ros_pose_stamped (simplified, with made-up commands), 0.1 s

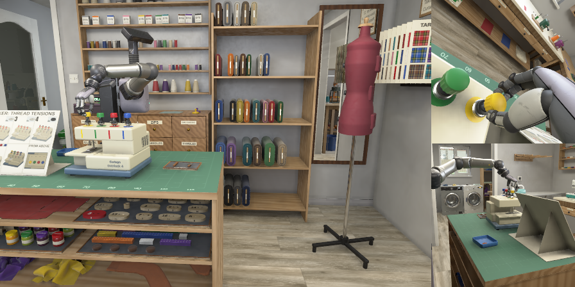R 73 -684 259, 1 1 -100, -35 -94 -1, 19, tips 11 24 104, 20 56 105, 5 56 104, -8 36 47. Base. Camera 722 -1871 388, -7 98 -21, 100 8 0
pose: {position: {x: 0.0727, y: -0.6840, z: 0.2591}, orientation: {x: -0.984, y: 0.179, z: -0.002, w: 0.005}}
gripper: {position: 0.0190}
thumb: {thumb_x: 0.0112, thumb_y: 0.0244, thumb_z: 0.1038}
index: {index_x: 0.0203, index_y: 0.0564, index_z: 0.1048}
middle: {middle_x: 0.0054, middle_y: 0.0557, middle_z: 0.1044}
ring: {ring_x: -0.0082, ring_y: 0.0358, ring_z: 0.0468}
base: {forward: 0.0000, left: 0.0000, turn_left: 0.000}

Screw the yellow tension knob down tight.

pose: {position: {x: 0.0734, y: -0.6857, z: 0.2598}, orientation: {x: -0.898, y: 0.440, z: 0.000, w: 0.001}}
gripper: {position: 0.0035}
thumb: {thumb_x: 0.0162, thumb_y: 0.0484, thumb_z: 0.0948}
index: {index_x: 0.0183, index_y: 0.0429, index_z: 0.1014}
middle: {middle_x: 0.0043, middle_y: 0.0432, middle_z: 0.1000}
ring: {ring_x: -0.0082, ring_y: 0.0350, ring_z: 0.0474}
base: {forward: -0.0001, left: 0.0001, turn_left: 0.000}
